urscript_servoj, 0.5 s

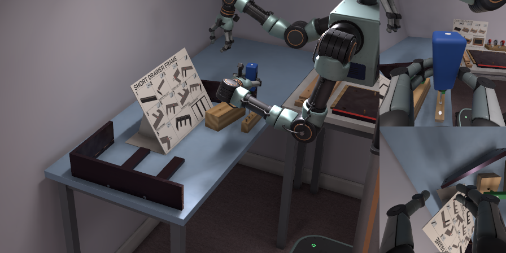R joints 54 -7 64 -5 -104 -161, 697 -179 262, 23 0 -97, -93 28 -22, 51, tips 0 -34 146, 12 33 147, -12 34 146. L joints 7 -2 99 75 -92 17, 463 -2 228, 4 -97 -22, -100 -5 2, 35, tips 0 29 146, 12 -23 144, -12 -23 144. Torso joints 835. Base. Camera -371 1985 1270, 42 -75 -51, -87 -49 0
servoj([0.9416, -0.1185, 1.1120, -0.0899, -1.8158, -2.8021]) # right
rq_move(152) # right
set_thumb([0.000, -0.034, 0.146]) # right
set_index([0.012, 0.033, 0.147]) # right
set_middle([-0.012, 0.034, 0.146]) # right
servoj([0.1242, -0.0397, 1.7342, 1.3074, -1.6001, 0.3049]) # left
rq_move(184) # left
set_thumb([0.000, 0.029, 0.146]) # left
set_index([0.012, -0.023, 0.144]) # left
set_middle([-0.012, -0.023, 0.144]) # left
set_torso([0.835])
set_base([0.000, 0.000, 0.0000])

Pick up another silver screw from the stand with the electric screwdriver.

set_thumb([0.000, -0.035, 0.146]) # right
set_index([0.012, 0.034, 0.147]) # right
set_middle([-0.012, 0.034, 0.147]) # right
servoj([0.1044, -0.0454, 1.7209, 1.2948, -1.5844, 0.2679]) # left
rq_move(214) # left
set_thumb([0.000, -0.011, 0.128]) # left
set_index([0.012, 0.009, 0.128]) # left
set_middle([-0.012, 0.010, 0.127]) # left
set_base([0.000, 0.000, -0.0001])
